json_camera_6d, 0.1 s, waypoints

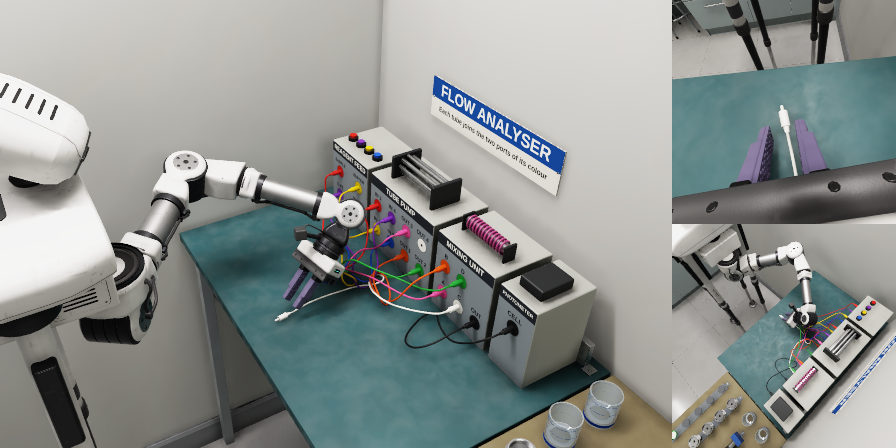R -91 163 1463, -55 83 5, -63 -46 63, 26. Base. Camera 1028, 0 -81 -58
{"arm": {"position": [-0.091, 0.163, 1.463], "rotation": [-0.547, -0.312, -0.777, -0.630, -0.457, 0.627], "gripper": 0.026}, "base": [0.000, 0.000, 0.000]}

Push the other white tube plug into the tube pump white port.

{"arm": {"position": [-0.108, 0.183, 1.460], "rotation": [-0.531, -0.302, -0.792, -0.657, -0.444, 0.609], "gripper": 0.026}, "base": [0.000, 0.000, 0.000]}
